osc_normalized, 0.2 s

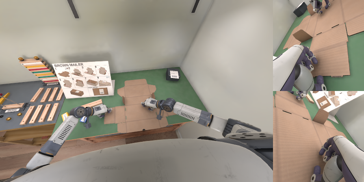R 433 -141 2, 13 15 -98, 61 76 20, 16, tips 16 25 106, 17 69 108, 6 43 74, -10 40 66, -21 39 60. L 428 184 -1, 6 -12 -99, -40 90 -14, 19, tips 15 -23 107, 17 -70 107, 7 -44 74, -10 -40 66, -21 -39 59. Base. Head -9 54. Camera 119 -10 704, 58 -9 -81, -15 -99 0

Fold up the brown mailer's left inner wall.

[0.000, 0.000, 0.000, 0.000, 0.000, 0.000, 0.64, 0.000, 0.000, 0.000, 0.000, 0.000, 0.000, 0.000, 0.000, 0.000, 0.000, 0.000, 0.000, 0.000, 0.000, 0.000, -0.002, -0.008, 0.035, 0.000, 0.000, 0.000, 0.65, 0.008, -0.003, 0.003, 0.000, 0.000, 0.000, 0.000, 0.000, 0.000, 0.000, 0.000, 0.000, 0.000, 0.000, 0.000, 0.000, 0.000, 0.000, 0.000, 0.000]
